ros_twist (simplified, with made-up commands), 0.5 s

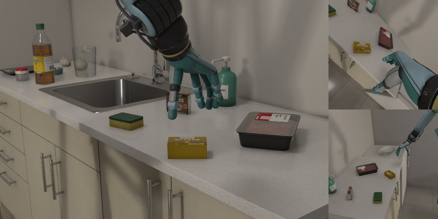R 678 92 1083, 0 0 -100, 53 85 0, 93, tips 15 -8 124, 21 99 126, 4 101 126, -12 102 122, -27 98 106. Camera 768 -833 1326, -15 96 -26, 99 15 -3

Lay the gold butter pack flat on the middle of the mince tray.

twist: {linear: {x: -0.023, y: 0.162, z: -0.066}, angular: {x: 0.01, y: 0.00, z: 0.71}}
gripper: {position: 0.093}
thumb: {thumb_x: 0.000, thumb_y: 0.000, thumb_z: 0.000}
index: {index_x: 0.000, index_y: 0.000, index_z: 0.000}
middle: {middle_x: 0.000, middle_y: 0.000, middle_z: 0.000}
ring: {ring_x: 0.000, ring_y: 0.000, ring_z: 0.000}
little: {little_x: 0.000, little_y: 0.000, little_z: 0.000}
